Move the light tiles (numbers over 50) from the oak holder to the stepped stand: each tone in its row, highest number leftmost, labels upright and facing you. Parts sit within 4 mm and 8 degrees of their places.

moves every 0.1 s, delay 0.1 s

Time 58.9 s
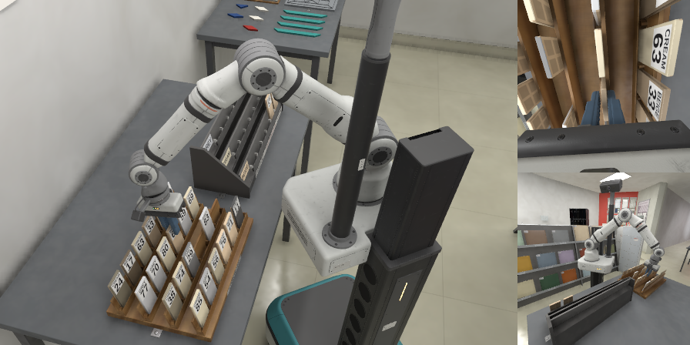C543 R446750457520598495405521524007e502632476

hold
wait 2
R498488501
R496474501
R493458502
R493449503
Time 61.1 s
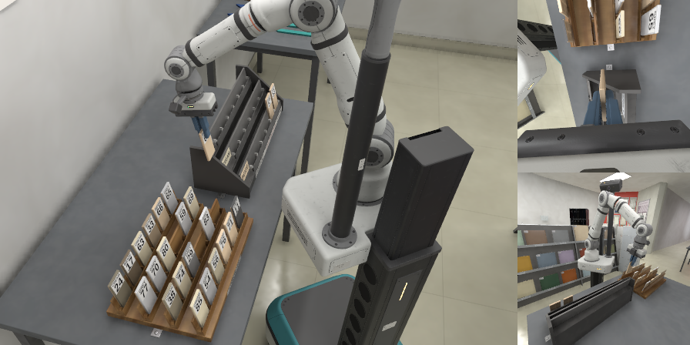C543 R466712516520598494405521524006e532607503

R525507553
R526507554
R526507554
R526508553
R526508553
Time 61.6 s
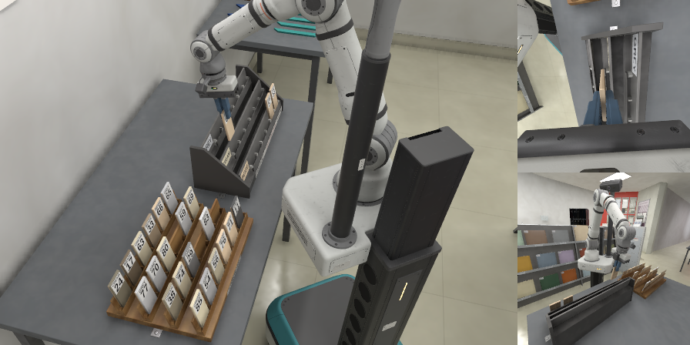C543 R479716544520598494405521524006e536607513

R526508553
R526509553
R526511552
R526513551
R527516549
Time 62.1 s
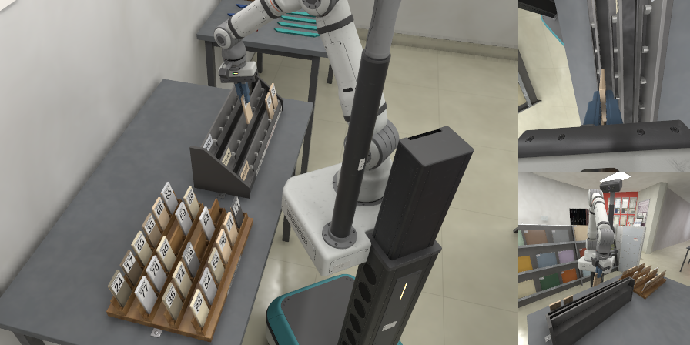C543 R494722574520598494405521524006e539611528

R526519546
R520521534
R514521521
R507513508
R502504502
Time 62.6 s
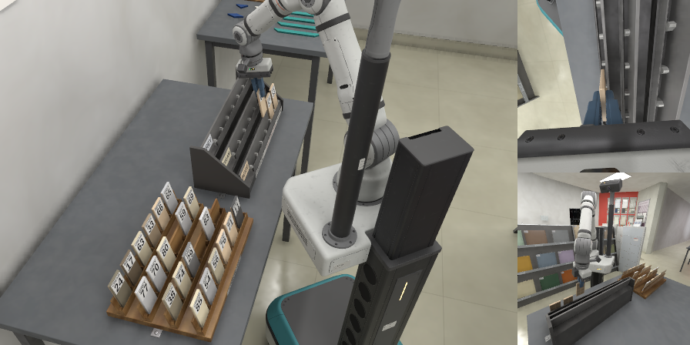C543 R504731591520598495405521524006e539616538

hold
hold
hold
hold
R502509499500499500500
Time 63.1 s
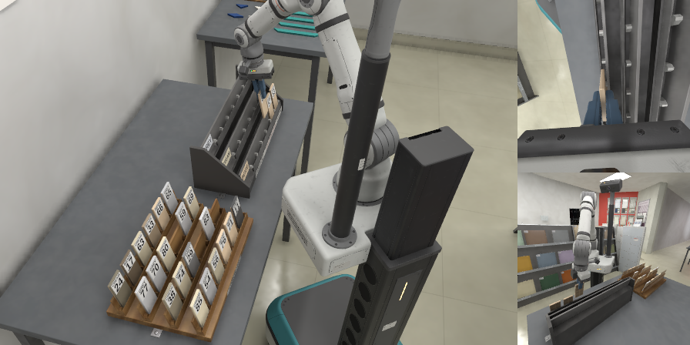C543 R505732592520598495405521524006e539616539

R504520499
R505528499
R505528499
R505524499
R503518500
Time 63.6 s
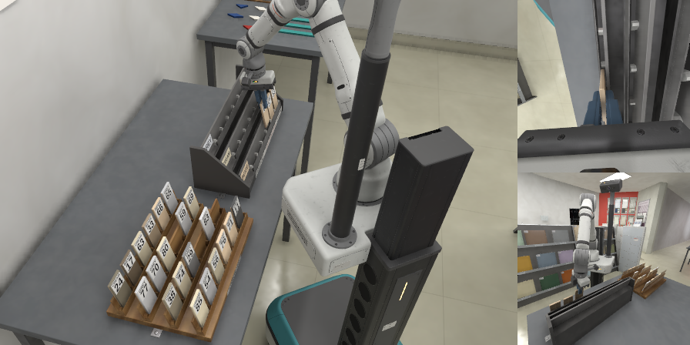C543 R507743591520598495405521523006e537620543

R502513500
R501509499
hold
hold
R501500499500500500516
R500499500
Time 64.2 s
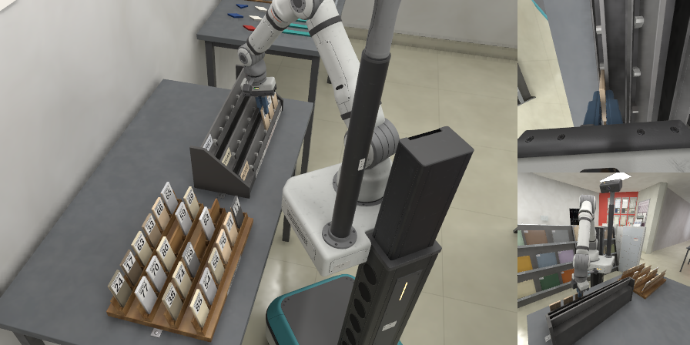C543 R507748591520598495405521523006e535622545

R500498500
R499494500
R497486500
R494477499
R489471493
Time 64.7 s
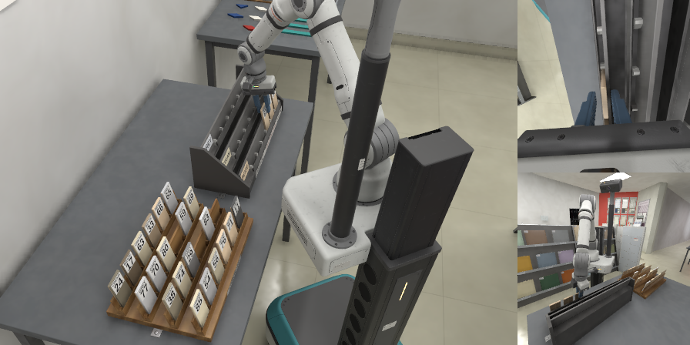C543 R507746591520598495405521523022e536621544

R482470484
R475473472
R470478462
R468483457
R467487455
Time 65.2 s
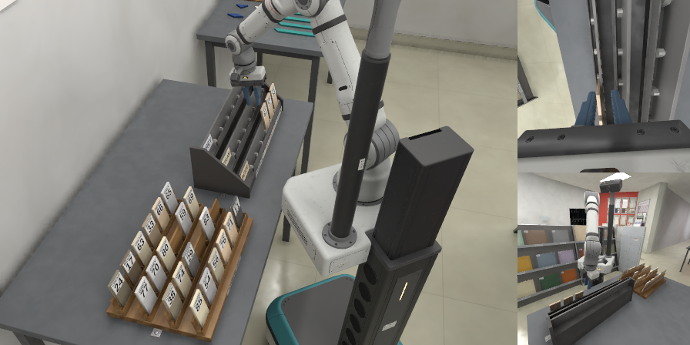C543 R497732581520598495405521523022e536615533

R467491454
R467493453
R468495453
R468496452
R468497452
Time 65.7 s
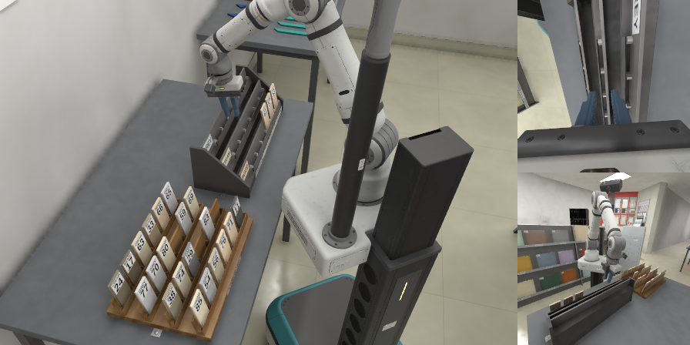C543 R480727557521598496405521523022e530613521

R468498452
R468498453
R468499453
R468500452
R469502451
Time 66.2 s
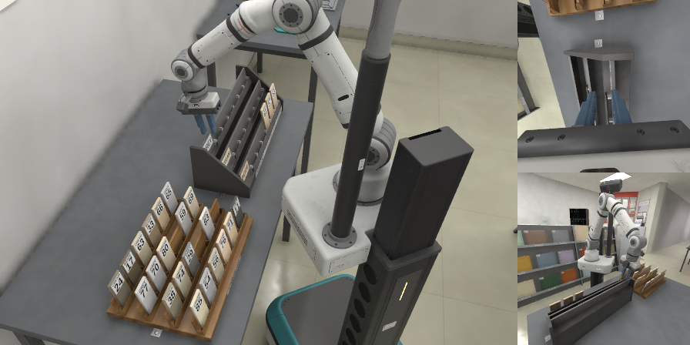C543 R463726533521598496405521523022e522614511

R470504452
R470505452
R470507452499501501500
R470508452
R470509452
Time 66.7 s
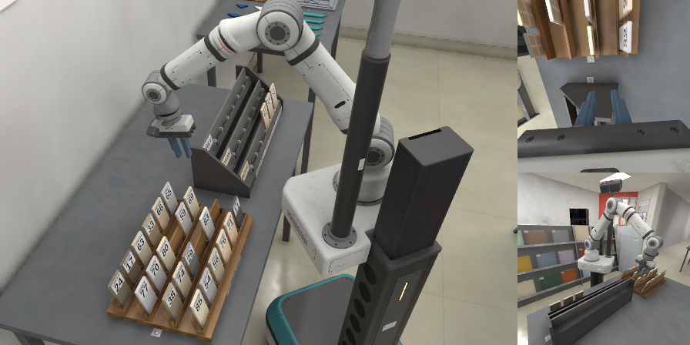C543 R447728507520598495405521523022e512620501

R471511452
R473514453500500500500
R476517457
R483520467
R491520479
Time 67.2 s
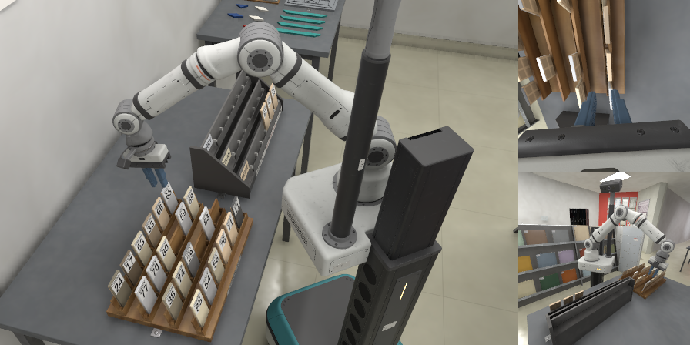C543 R433734483521598496405521523022e501631490

R497513490
hold
hold
hold
hold
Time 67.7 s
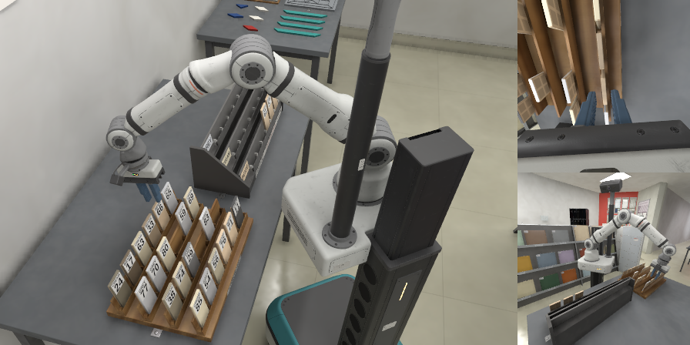C543 R430740478520598495405521523022e498635487

R502508500
R504517500
R505522499
R505521499
R503515499
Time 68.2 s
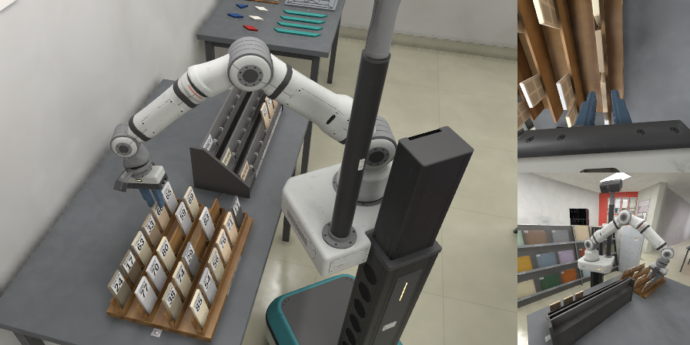C543 R432747477520598495405521523022e496636487

R502509500500500500478
R501504500
R501502500
hold
hold
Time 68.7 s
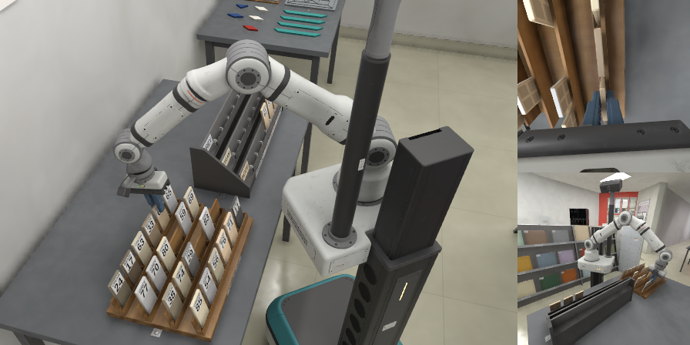C543 R432750477520598495405521523007e495638487

hold
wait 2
R499489500
R496477501
R494462502
R493453502
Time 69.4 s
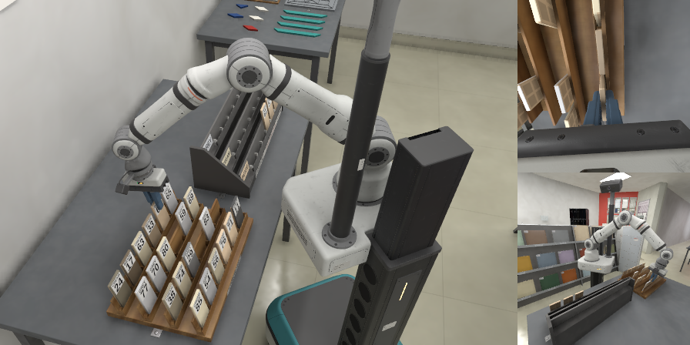C543 R432746477520598495405521523006e496636487

R493447504
R496448508
R503453517
R510460526
R519469535
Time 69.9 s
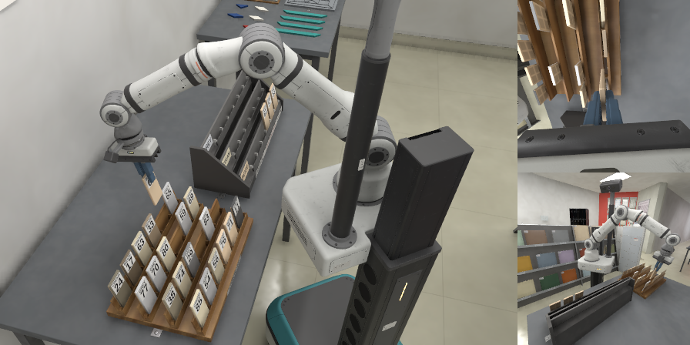C543 R430721481520598495405521523006e504628489

R525476541
R529483544
R530489545
R531493546
R531495546
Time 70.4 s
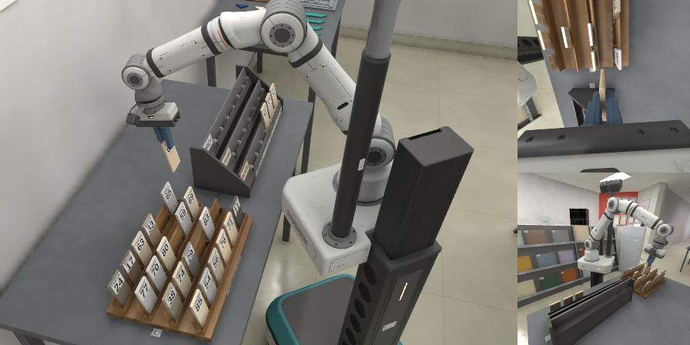C543 R444710504520598495405521523006e518615500

R532497546
R533499545
R533501545
R532503545
R533506544
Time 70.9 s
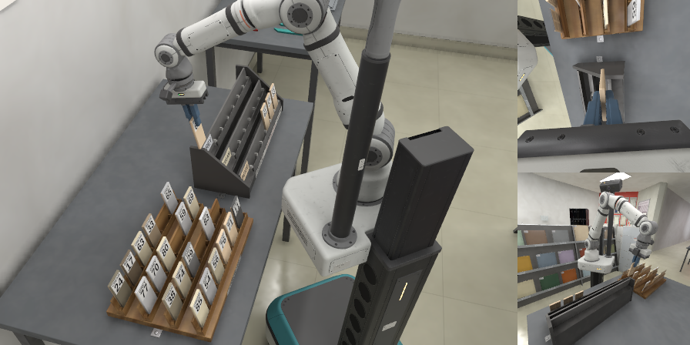C543 R459709525520598495405521523006e527610506

R533510544
R534513543
R533514542
R534515541
R534516541
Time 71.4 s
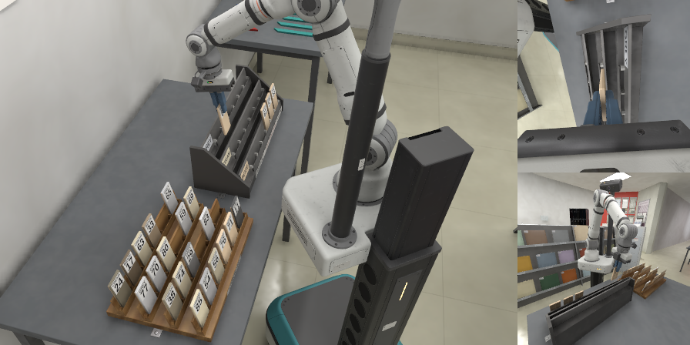C543 R476714548520598495405521523006e535608515

R534518541
R533519540
R532521538
R531523534
R524523525
